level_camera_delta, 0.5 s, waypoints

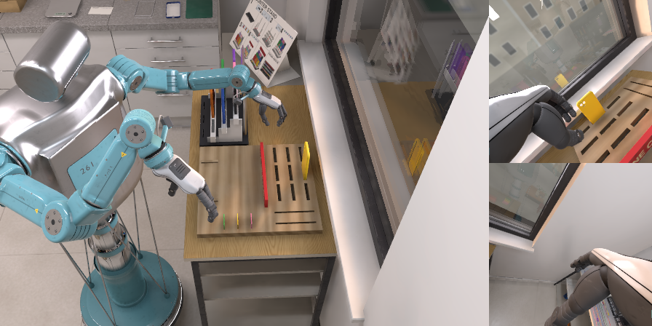R -123 859 646, 0 100 0, 84 0 -54, 96, tips 15 -12 123, 21 106 124, 4 106 125. L 103 1223 1298, 13 98 -15, -98 15 11, 27, tips 15 -26 124, 21 -68 125, 4 -68 125. Base. Camera 1466, 0 75 67, 100 0 0

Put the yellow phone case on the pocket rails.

R500500500500500500500 L633559430487490514499t500500500i500500500m500500500 B500500500
